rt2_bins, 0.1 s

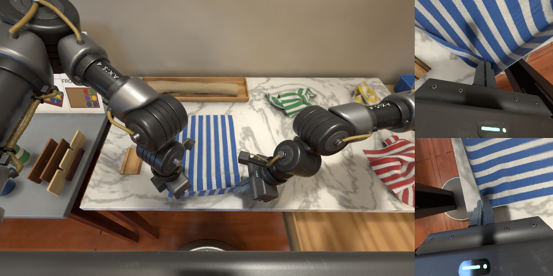R 326 -96 847, 0 47 -88, 100 0 0, 2. L 325 94 855, 0 0 -100, -74 -67 0, 2. Base. Head 0 54. Camera 123 0 1392, 58 0 -81, 0 -100 0

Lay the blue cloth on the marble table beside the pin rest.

0 128 128 128 128 128 128 255 128 129 128 128 128 127 255 128 128 128 128 128
